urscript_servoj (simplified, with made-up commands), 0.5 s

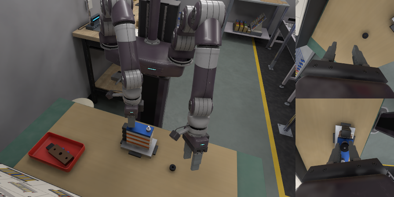R joints -36 41 18 84 0 38 -72, 425 77 167, -1 0 -100, -95 -32 1, 27. L joints 19 39 17 97 -2 8 105, 514 349 159, 31 11 -95, -79 -52 -32, 51. Torso joints 839. Base. Camera 926 283 784, -72 -21 -66, -32 94 6
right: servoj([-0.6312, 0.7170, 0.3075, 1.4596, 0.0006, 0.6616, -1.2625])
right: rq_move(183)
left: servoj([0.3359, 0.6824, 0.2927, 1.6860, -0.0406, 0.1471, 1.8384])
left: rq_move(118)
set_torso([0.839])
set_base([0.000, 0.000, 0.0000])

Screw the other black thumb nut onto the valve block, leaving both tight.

right: servoj([-0.6324, 0.7186, 0.3128, 1.4509, 0.0007, 0.6652, -0.4216])
right: rq_move(255)
left: servoj([0.3218, 0.6848, 0.2808, 1.6940, -0.0093, 0.3930, 2.3650])
left: rq_move(122)
set_base([0.000, 0.000, 0.0001])
